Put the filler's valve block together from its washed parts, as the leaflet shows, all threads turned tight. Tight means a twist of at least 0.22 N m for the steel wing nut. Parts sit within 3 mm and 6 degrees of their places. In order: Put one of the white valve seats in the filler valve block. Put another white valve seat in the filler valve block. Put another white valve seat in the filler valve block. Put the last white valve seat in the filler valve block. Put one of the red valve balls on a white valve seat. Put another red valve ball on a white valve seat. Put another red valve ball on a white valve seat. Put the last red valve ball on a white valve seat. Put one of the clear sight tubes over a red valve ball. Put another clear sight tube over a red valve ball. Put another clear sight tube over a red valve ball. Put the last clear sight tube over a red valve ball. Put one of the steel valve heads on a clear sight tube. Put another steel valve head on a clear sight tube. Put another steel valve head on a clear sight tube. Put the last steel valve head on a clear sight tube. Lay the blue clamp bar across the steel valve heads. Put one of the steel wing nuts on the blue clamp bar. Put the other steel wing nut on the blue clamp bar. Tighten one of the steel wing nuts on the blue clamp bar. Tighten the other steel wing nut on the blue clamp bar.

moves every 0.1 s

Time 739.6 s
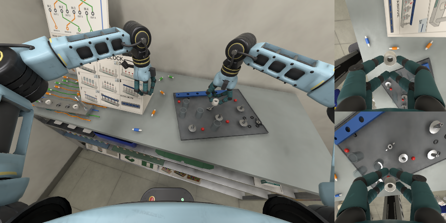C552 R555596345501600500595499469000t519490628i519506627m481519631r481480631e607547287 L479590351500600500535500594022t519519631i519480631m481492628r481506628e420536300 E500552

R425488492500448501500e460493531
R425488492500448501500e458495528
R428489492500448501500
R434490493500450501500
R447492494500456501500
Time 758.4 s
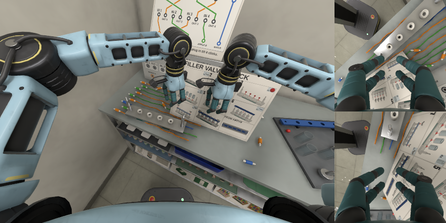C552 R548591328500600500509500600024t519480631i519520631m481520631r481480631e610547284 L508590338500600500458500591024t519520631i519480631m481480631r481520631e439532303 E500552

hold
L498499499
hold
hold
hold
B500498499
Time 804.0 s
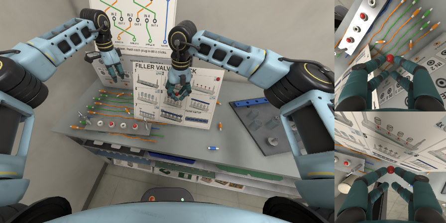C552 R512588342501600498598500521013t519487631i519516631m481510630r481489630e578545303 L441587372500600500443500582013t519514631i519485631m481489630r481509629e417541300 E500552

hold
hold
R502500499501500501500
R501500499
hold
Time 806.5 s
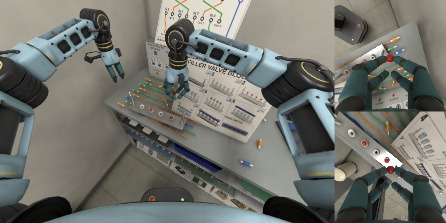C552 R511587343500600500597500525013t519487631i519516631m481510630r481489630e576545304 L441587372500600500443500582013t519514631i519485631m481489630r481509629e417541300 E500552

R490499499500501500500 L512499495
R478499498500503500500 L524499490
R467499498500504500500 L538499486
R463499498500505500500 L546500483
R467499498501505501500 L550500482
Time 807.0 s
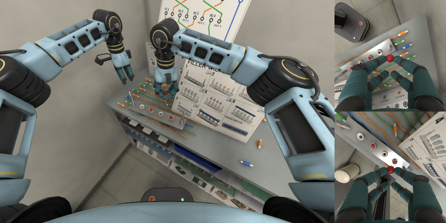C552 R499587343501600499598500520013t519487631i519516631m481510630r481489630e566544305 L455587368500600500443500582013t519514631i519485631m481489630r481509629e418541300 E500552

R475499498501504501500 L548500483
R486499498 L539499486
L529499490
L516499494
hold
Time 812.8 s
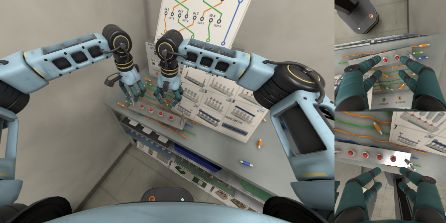C552 R504592340499600501593501464038t518473631i519527631m481527631r481473631e572547305 L465591344500600502419499559038t519527631i519473631m481473631r481527631e407542295 E500552

R509494495499559500500 L504498465498474500500
R507496495499559500500 L505499480498484500500
R506498495500558500500 L506500491
R506498496500551500500 L505500497
R506498496500541500500 L504500499
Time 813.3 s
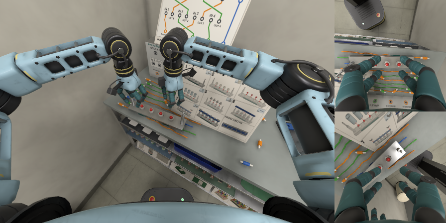C552 R507591338499600501532501405038t518473631i519527631m481527631r481473631e575545304 L467591337500600500410500543038t519527631i519473631m481473631r481527631e404542293 E500552

R504499496499525500500
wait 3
R501499499
hold
hold
L501499498
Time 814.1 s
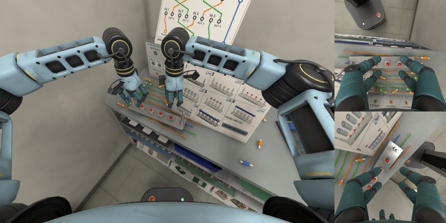C552 R507591337500600500517500401038t518473631i519527631m481527631r481473631e576545304 L467591337500600500410500543038t519527631i519473631m481473631r481527631e405542294 E500552

hold
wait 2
B500498498
L501500499 B499492493
B498483485
B496474476
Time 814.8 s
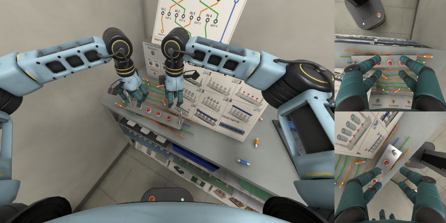C552 R508591337500600500517500401038t518473631i519527631m481527631r481473631e580545303 L468591337500600500410500543038t519527631i519473631m481473631r481527631e408542294 E500552

B495465468
B494457462
B492451456
B491445450
B490440446
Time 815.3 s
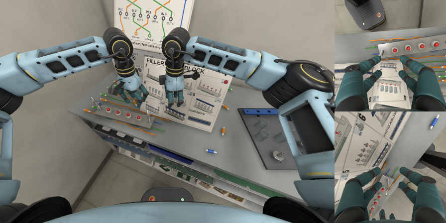C552 R508591337500600500517500401038t518473631i519527631m481527631r481473631e577545303 L468591337500600500410500543038t519527631i519473631m481473631r481527631e406542293 E500552

B489437443
B488435440
B488433438
B489432439
B489434440
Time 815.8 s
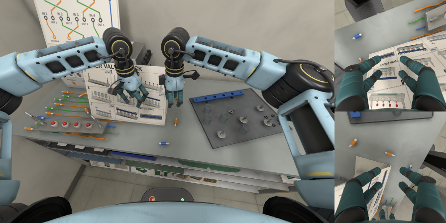C552 R507591337500600500517500401038t518473631i519527631m481527631r481473631e576545304 L467591337500600500410500543038t519527631i519473631m481473631r481527631e405542293 E500552

B489437442
B490440445
B491445450
B492451455
B493457461
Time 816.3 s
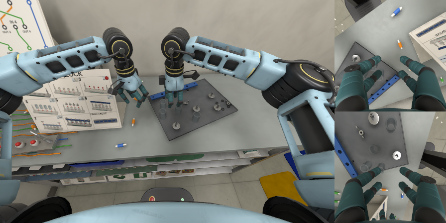C552 R507591337499600500517500401038t518473631i519527631m481527631r481473631e575545304 L467590337499600500410500543038t519527631i519473631m481473631r481527631e404542293 E500552

B495465468
B496473476
B498482484
B499491492
hold
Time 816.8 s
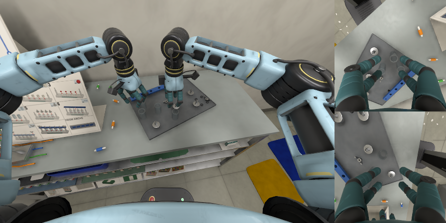C552 R507591337499600500517500401038t518473631i519527631m481527631r481473631e574545304 L467590337499600500410499543038t519527631i519473631m481473631r481527631e403542294 E500552

hold
hold
hold
hold
R504509502 L502509503
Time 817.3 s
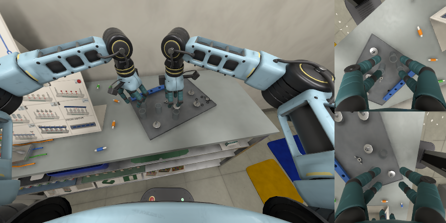C552 R507591337500600500517500401038t518473631i519527631m481527631r481473631e576545304 L467591337500600500410500543038t519527631i519473631m481473631r481527631e405542294 E500552

R506520507 L501520507
R509533512 L501533513
R511541515 L501541516
R512543515 L502542516
R512540513 L502539515
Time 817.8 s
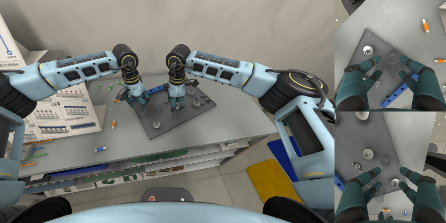C552 R511603342500600499517499401038t518473631i519527631m481527631r481473631e577552304 L468603342500600499410500543038t519527631i519473631m481473631r481527631e408548296 E500552

R509531510 L502531511501499500500
R507522507 L501523508
R504512503 L500513504
R502505501
hold
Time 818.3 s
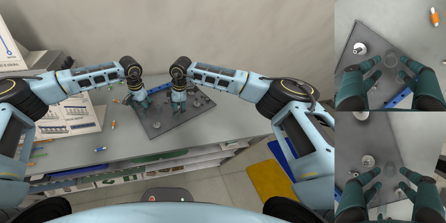C552 R514615346500600500517500401038t518473631i519527631m481527631r481473631e578556304 L468615347500600500409500542038t519527631i519473631m481473631r481527631e410552298 E500552

hold
hold
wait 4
R499513498 L500513499
R499525498501499499500 L500526499
R499531498 L500532499
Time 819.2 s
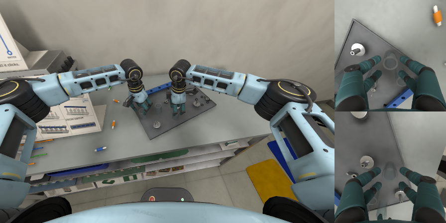C552 R513619346500600500517500402038t518473631i519527631m481527631r481473631e577558304 L468619347500600500409500542038t519527631i519473631m481473631r481527631e410554298 E500552

R499527499 L500527499
R500518499 L500518498
R500509499t500506500i500494500m500494500r500505500 L500509498t500494500i500506500m500506500r500494500
R501504499t500512500i500488500m500488500r500511500 L500504499t500487500i500512500m500512500r500488500
Rt500512500i500488500m500488500r500511500 Lt500487500m500512500r500488500
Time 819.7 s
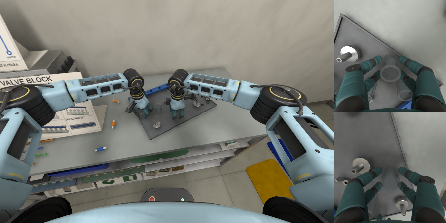C552 R513627346500600500518500402028t518478631i519523631m481522631r481476631e576561304 L468627347500600500409500542028t519522631i519478631m481478631r481522631e411557298 E500552

R501501499t500505500i500492500m500490500r500511500 Lt500497500i500505500m500505500r500494500
Ri500499500m500500499r500504500 L501500499t500497498i500505498m500506498r500495498
Rt500504499i500495498m500495498r500503499 Lt500493497i500511496m500512495r500490496
Rt500509497i500488496m500489496r500509497 Lt500490496i500515494m500516493r500485494
Rt500512495i500482493m500483493r500514494
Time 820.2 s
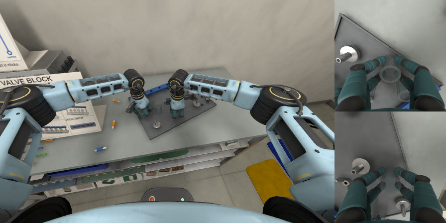C552 R513627346500600501518500402017t519484631i519517631m481517631r481483631e576561304 L468628347500600500409500542016t519516631i519484630m481484630r481516630e411557298 E500552

Rm500482493r500515493 L500499499i500513495r500487495
Rr500515494 Li500512495m500513495
Rm500484494
R500499499
R500497499i500483493 L500497499
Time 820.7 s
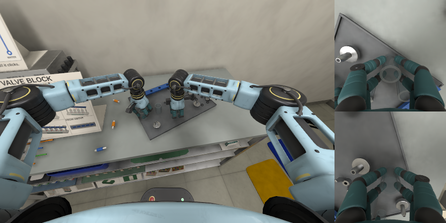C552 R513627346500600500518500402015t519485630i519516631m481516631r481484630e576561304 L468627347500600500409500542016t519516630i519484630m481484630r481516630e411557298 E500552

R500486499 L500485499
R501471498499500501500 L500471499
R503455497 L501454498
R508445495500501500500 L505443497500503500500
R522445490500507500500 L520443494500513500500e511475505
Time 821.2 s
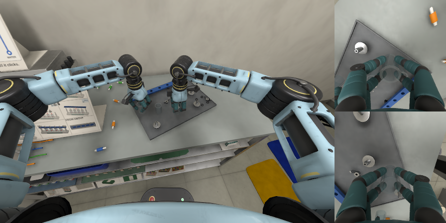C552 R515611345500600500517501401015t519485630i519516631m481516631r481484630e579556303 L469610347500600501410500544016t519516630i519484630m481484630r481516630e410552297 E500552

R537452483500513500500 L538451490499526500500
R550461477499521500500 L555464487499541500500
R557469475499527500500 L564474485500551500500
R556474475499530500500 L567480484500557500500
R550477476498530500500 L566483484500559500500
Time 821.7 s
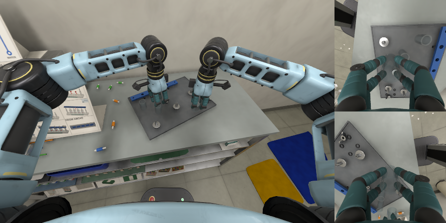C552 R534596337499600501485501401015t519485630i519516631m481516631r481484630e599549294 L491597342500600500452500588016t519516630i519484630m481484630r481516630e425545303 E500552

R540481481498527499500 L562484485500560500500
R528486486498522499500 L556486486501558499500
R516492492499513499500 L544488488501551499500
L531491492501541499500
R500499498 L516495495500525499500
